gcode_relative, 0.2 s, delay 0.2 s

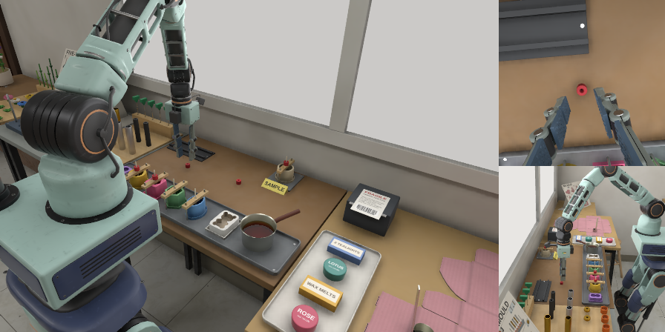R 505 229 62, 0 -1 -100, 18 -98 1, 38. Base. Camera -229 -519 634, 72 47 -52, 56 -83 3

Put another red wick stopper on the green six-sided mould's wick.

G91 G1 X0.7 Y-0.2 Z-0.2
